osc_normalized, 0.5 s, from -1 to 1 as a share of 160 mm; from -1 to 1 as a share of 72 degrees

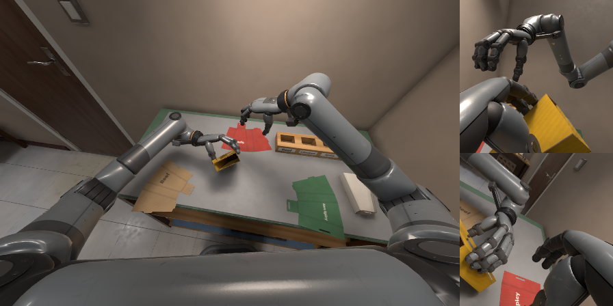R 531 -111 231, 9 12 -99, 56 82 15, 71, tips 17 3 124, 28 90 125, 6 91 125, -17 91 121. L 456 -9 143, -67 -58 -46, -29 78 -55, 86, tips 16 12 122, 28 -94 125, 6 -87 125, -16 -84 121. Base. Camera 123 -3 631, 59 -2 -81, -4 -100 0

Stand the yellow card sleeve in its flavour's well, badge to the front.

[-0.064, 0.283, 0.064, 0.001, 0.000, -0.004, -0.48, 0.000, 0.000, 0.000, 0.000, 0.000, 0.000, 0.000, 0.000, 0.000, 0.000, 0.000, 0.000, 0.290, -0.087, 0.111, 0.053, 0.357, 0.327, -0.41, 0.010, -0.003, -0.003, 0.006, -0.008, -0.002, 0.000, 0.000, 0.000, 0.000, 0.000, 0.000, 0.000, 0.000, 0.000]
